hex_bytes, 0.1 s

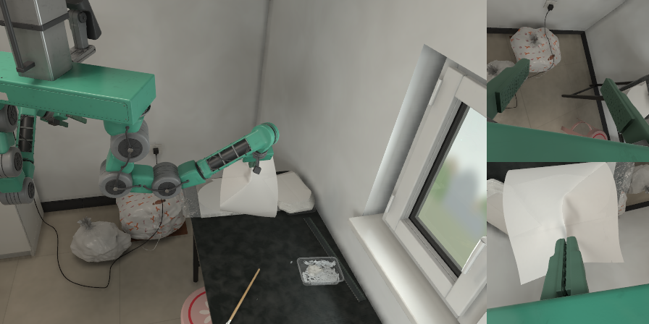R 101 928 1233, -11 89 44, -97 0 -26, 1. L -715 981 1555, 45 67 59, 89 -39 -24, 104. Base. Camera 1264, 4 59 80, 100 -8 0

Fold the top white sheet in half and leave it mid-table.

91C8017E180284280CFFF800800800800800800000800800800
